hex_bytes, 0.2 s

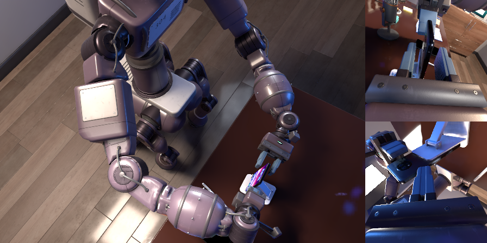R 129 1058 282, 28 63 73, -45 75 -48, 0. L 176 1062 362, -51 0 -86, -84 -20 50, 35. Camera 1217, -8 89 45, 100 8 0

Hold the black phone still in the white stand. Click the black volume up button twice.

8047EF813802815810FFF8047FF8558008008009F8
